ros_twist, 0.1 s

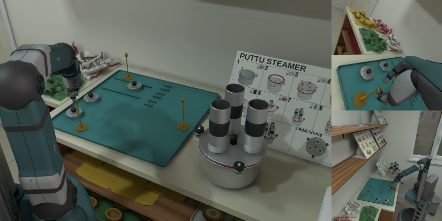R 219 406 146, 0 0 -100, 40 92 0, 14, tips 15 26 124, 15 67 125, 6 43 75. Base. Camera 60 -690 781, 35 75 -56, 90 -43 -2

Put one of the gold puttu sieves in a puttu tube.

twist: {linear: {x: -0.004, y: -0.009, z: -0.073}, angular: {x: 0.00, y: 0.00, z: 0.00}}
gripper: {position: 0.013}
thumb: {thumb_x: 0.000, thumb_y: 0.000, thumb_z: 0.000}
index: {index_x: 0.000, index_y: 0.000, index_z: 0.000}
middle: {middle_x: 0.000, middle_y: 0.000, middle_z: 0.000}
cmd_vel: {linear: {x: 0.000, y: 0.000}, angular: {z: 0.00}}
